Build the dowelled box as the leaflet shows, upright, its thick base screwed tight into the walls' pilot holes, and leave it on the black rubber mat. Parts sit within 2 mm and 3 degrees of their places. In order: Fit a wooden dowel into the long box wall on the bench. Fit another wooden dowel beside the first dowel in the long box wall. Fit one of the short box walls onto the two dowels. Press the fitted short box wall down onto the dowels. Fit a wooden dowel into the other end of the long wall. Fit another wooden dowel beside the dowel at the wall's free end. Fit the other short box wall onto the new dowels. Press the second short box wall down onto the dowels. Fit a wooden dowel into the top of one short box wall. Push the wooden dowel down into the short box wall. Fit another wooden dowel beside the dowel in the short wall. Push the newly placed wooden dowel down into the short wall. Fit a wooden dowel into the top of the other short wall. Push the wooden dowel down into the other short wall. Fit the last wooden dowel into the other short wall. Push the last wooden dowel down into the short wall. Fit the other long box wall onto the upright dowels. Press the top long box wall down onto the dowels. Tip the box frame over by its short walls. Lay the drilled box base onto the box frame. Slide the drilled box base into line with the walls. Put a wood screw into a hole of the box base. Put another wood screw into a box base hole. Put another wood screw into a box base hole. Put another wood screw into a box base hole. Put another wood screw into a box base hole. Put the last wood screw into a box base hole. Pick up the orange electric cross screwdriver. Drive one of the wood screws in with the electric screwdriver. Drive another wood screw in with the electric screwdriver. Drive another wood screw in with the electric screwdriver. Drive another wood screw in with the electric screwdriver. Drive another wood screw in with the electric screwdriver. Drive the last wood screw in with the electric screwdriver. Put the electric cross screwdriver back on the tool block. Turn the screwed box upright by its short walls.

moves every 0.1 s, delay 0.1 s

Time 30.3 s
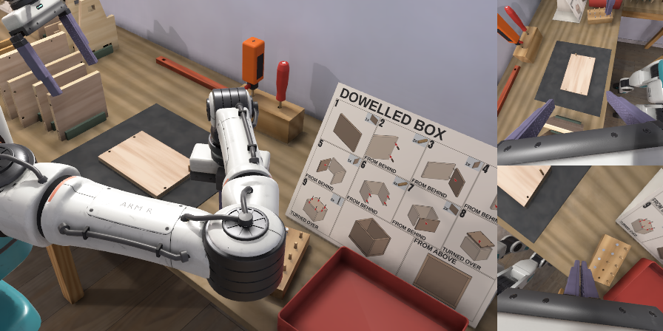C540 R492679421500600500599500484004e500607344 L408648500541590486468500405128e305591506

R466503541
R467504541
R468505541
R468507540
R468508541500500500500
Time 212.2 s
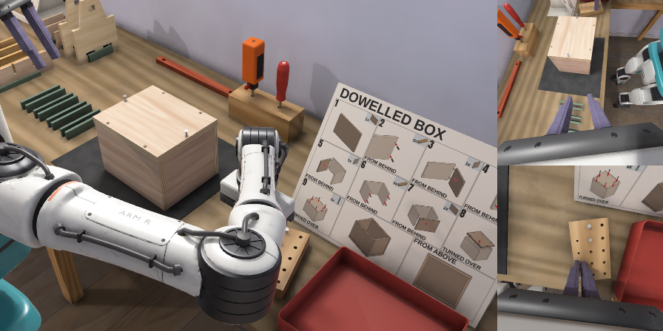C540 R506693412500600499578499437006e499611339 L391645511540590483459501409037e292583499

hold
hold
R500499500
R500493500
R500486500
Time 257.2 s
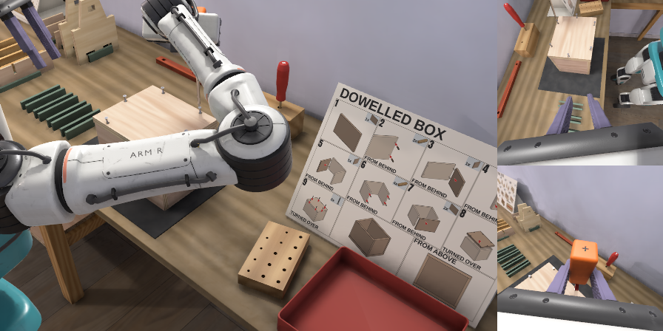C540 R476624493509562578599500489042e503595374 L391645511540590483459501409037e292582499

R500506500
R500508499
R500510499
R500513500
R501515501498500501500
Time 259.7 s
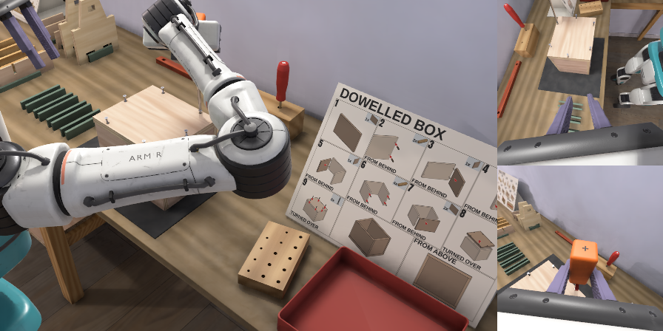C540 R476627492508562578600499490042e504597373 L391644510540590483459501409037e292582499

R502518502
hold
hold
R502518502
hold
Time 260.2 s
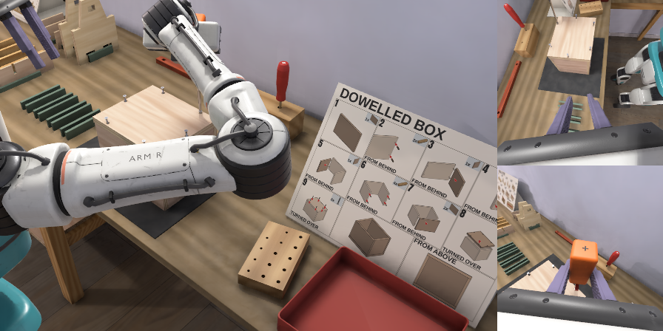C540 R476627492508562578600499490042e504597373 L391644510540590483459501409037e292582499

R502518502
R502518502
hold
R502518502
R502518502
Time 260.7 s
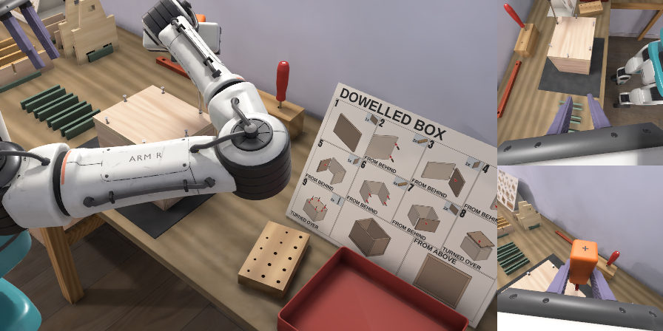C540 R476627492508562578600499491042e504597373 L391644510540590483459501409037e292582499

R502519502
hold
R502519502
hold
R502519502
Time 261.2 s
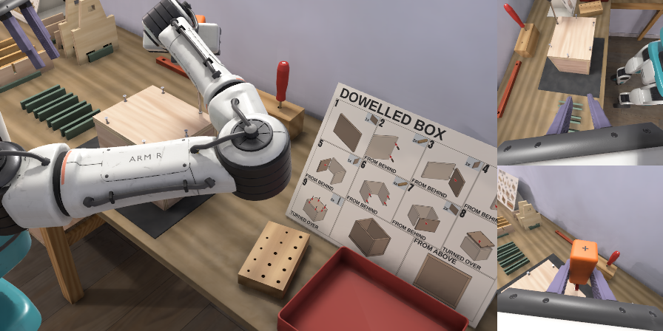C540 R476628492508561578600498491042e504598373 L391644510540590483459501409037e292582499

hold
R502520502
hold
R502520502
hold
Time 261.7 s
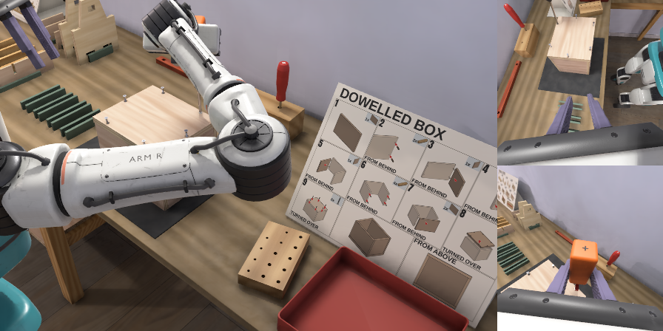C540 R476628492509561579600498491042e504598373 L391644510540590483459501409037e292582499

hold
hold
hold
R502519502
hold
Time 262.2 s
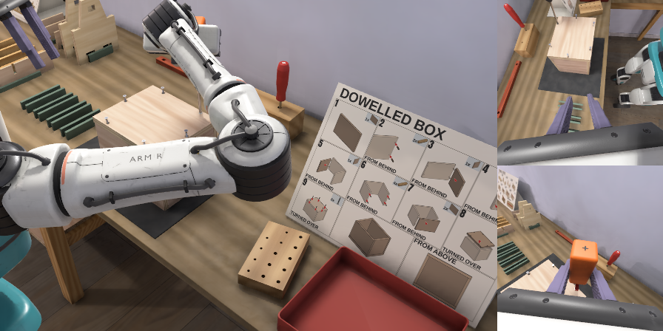C540 R476628492508561578600498491042e504598373 L391644510540590483459501409037e292582499

hold
hold
hold
hold
R503509502
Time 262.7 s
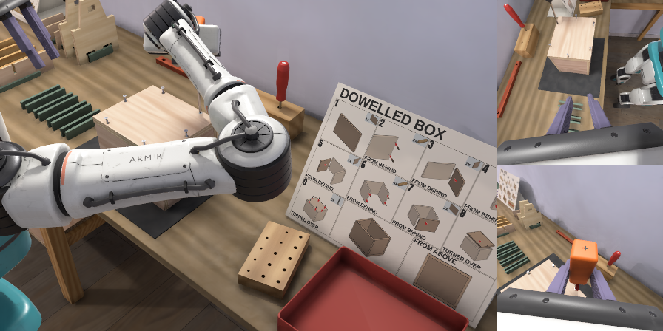C540 R476628492508561579600498492042e504598373 L391644510540590483459501409037e292582499

R502499500
R499489493
R493480481501501500500
R489479465e499492474
R489486457e498496465
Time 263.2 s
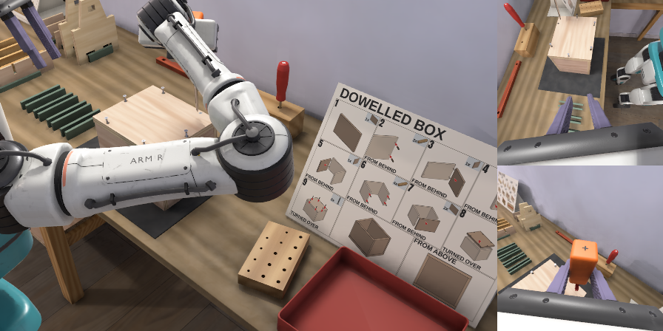C540 R475624489509562578599500489042e504597371 L391645511540590483459501409037e292582499

R491496461499500500500e498501468
R493502471
R496502485
R498500495
hold
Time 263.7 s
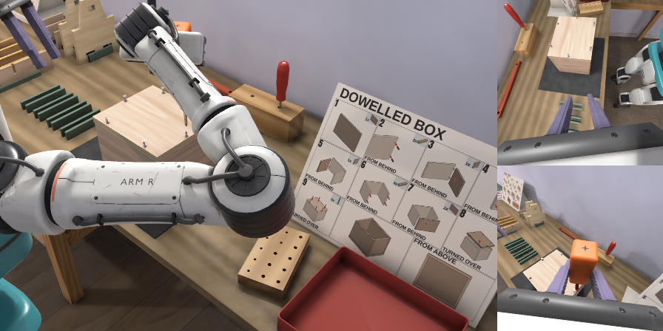C540 R471622471509562578599499489042e503597357 L391644511540590483459501409037e292582499

hold
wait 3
R500502500
R500503500
R500504500
R500503500
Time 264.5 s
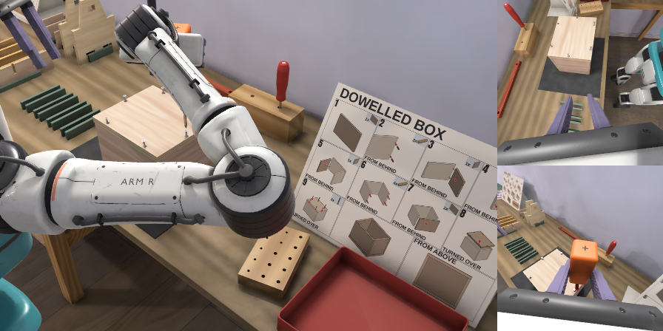C540 R471623472509562578599500489042e503597357 L391645511540590483459501409037e292582499

R500504500
R500505500
R500506499
R500507499
R501510500
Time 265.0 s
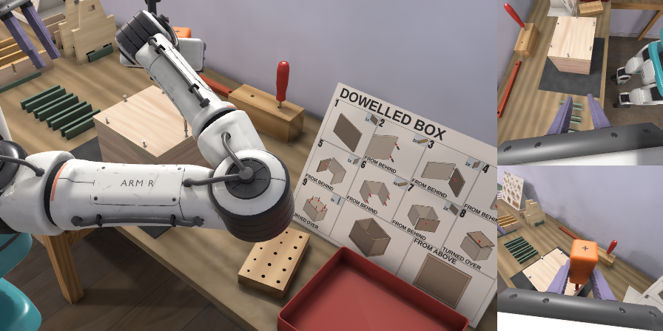C540 R470624471509562578599500489042e503598356 L391644511540590483459501409037e292582499

R501513501
R501514501
R501515500
R501517500
R501518501
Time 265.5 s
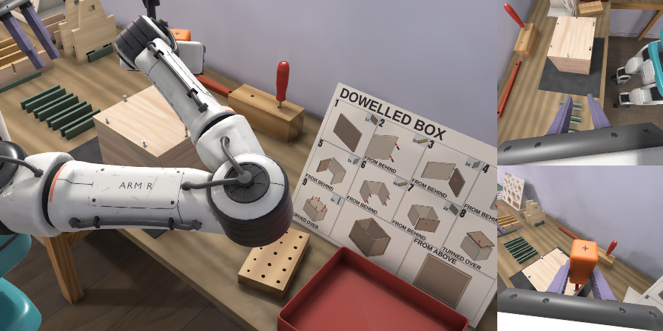C540 R470625471509561579599499489042e503599355 L391644510540590483459501409037e292582499

hold
R502519502
hold
R502518502
hold
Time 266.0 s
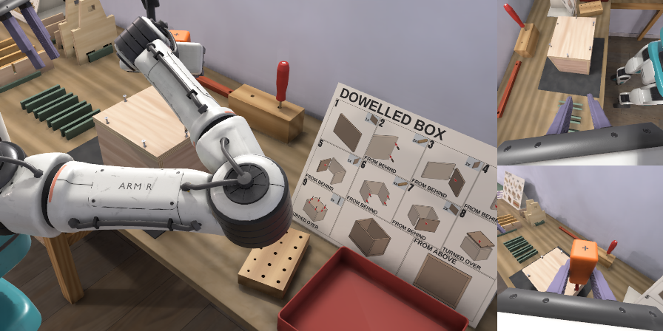C540 R470626471509561579599499490042e503599355 L391644510540590483459501409037e292582499

hold
R502517502
R502518502
hold
R502518502
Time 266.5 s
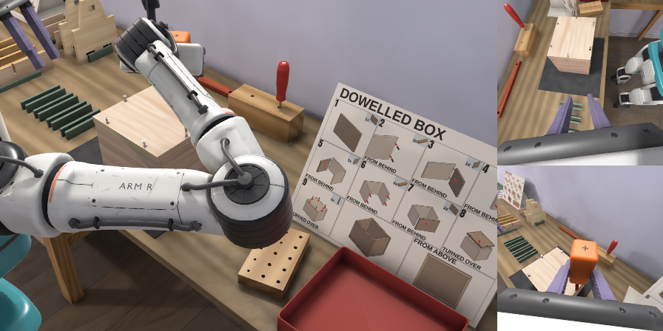C540 R470626471509561579599499490042e503599355 L391644510540590483459501409037e292582499

hold
R502518502
hold
R502518502
hold
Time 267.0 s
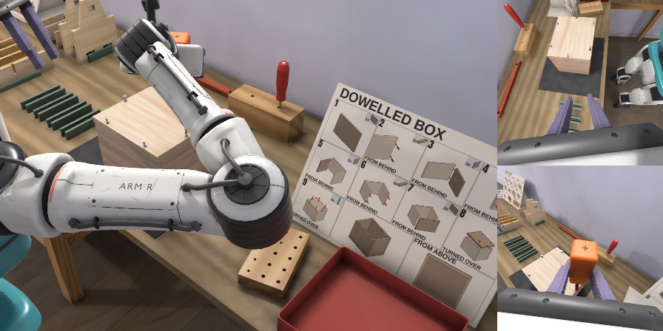C540 R470627471509561579599499490042e503599355 L391644510540590483459501409037e292582499

R502518502
R502518502
hold
R502518502
hold
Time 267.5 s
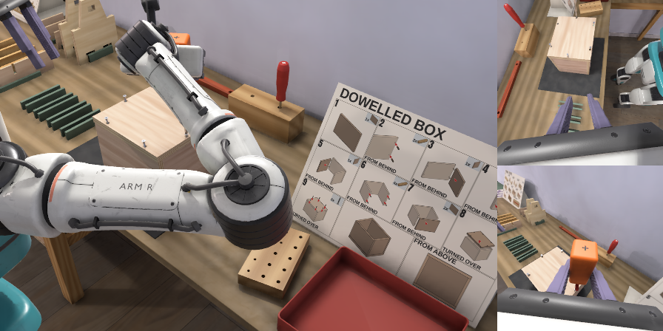C540 R470627471509561579599499490042e503599355 L391644510540590483459501409037e292582499

R502518501
R502518501
R502518502
R502518502
R503518502
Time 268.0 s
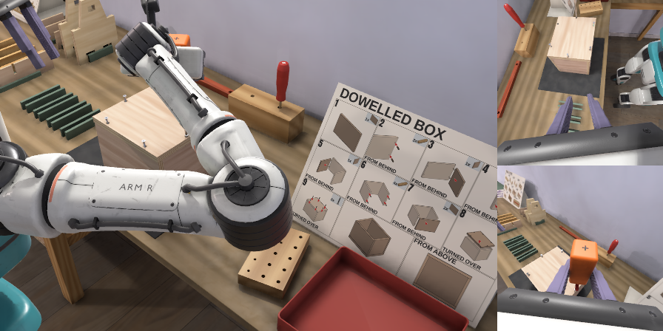C540 R470627471509561579600498490042e503600355 L391644510540590483459501409037e292582499

R503518502
R502519501
hold
hold
R503519502
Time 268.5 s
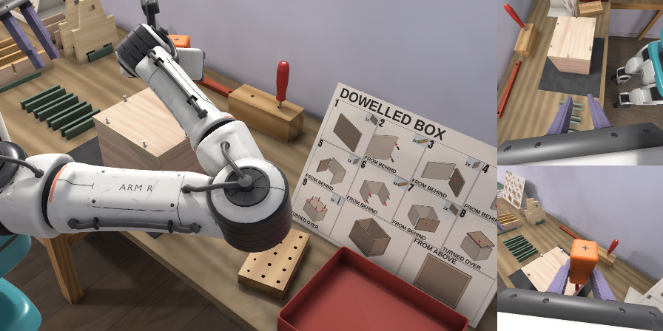C540 R470628471509561579600498490042e503600355 L391644510540590483459501409037e292582499

R503519502498502502500
hold
R502519501
R502519501
hold
